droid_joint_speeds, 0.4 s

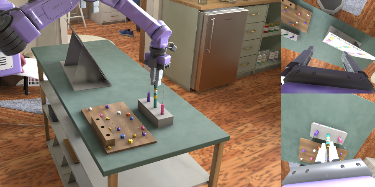R joints 125 8 -8 71 19 -62 170, 628 -354 163, -1 0 -100, 24 -97 0, 12. L joints 148 -1 36 72 9 -95 63, 563 44 401, 0 0 -100, 0 100 0, 94. Torso joints 801. Base. Camera -214 -1242 721, 58 68 -45, 77 -64 4

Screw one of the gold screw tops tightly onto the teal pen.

[-0.02, -0.04, -0.03, -0.03, 0.06, -0.02, -0.02, 0.91, -0.01, 0.00, 0.00, -0.01, 0.00, 0.00, -0.01, 0.00, 0.000, 0.000, 0.000, 0.000]
